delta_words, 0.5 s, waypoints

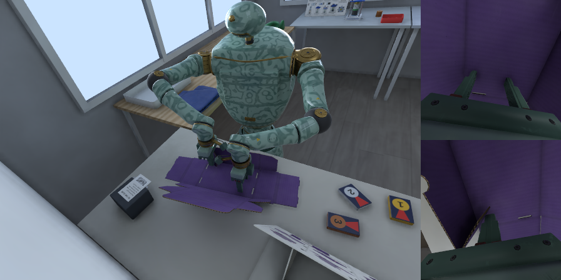R -102 690 646, 0 100 0, -35 0 -94, 0. L 24 713 536, 0 100 -1, 41 0 91, 59. Base. Camera 1508, -10 65 75, 99 15 0

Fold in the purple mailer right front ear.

R right 1 away 2 tipaway 0 L right 1 down 8 away 1 open 1
